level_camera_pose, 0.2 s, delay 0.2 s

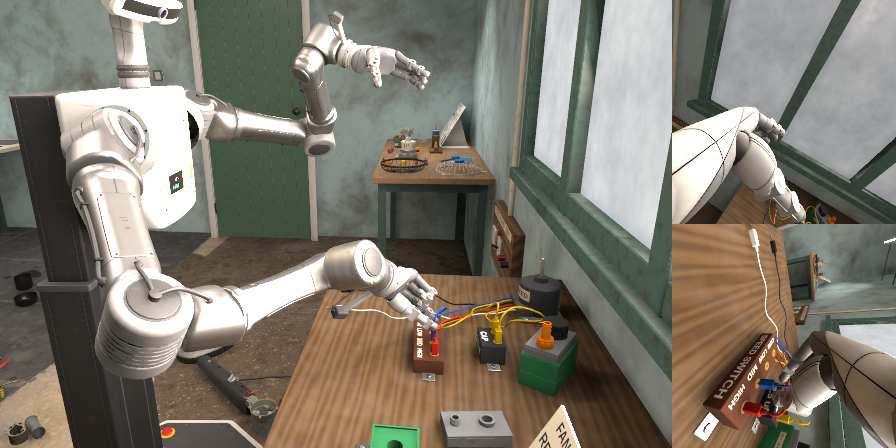R 172 471 852, 70 70 -10, 15 0 99, 6, tips 16 35 134, 17 67 135, 7 47 74, -11 45 67. L 148 33 1185, 39 49 -78, -90 3 -43, 104, tips 9 10 133, 25 -112 135, 7 -113 135, -11 -113 131. Base. Camera 547, -1 30 95, 100 2 0
R543618463570570490515500599006t500500500i500500500m500500500r500500500 L537508546539549422410503457104t500500500i500500500m500500500r500500500 B500500500

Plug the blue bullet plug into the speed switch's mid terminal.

R543618463570570490515500599000t501504500i501494500m499500506r500498503
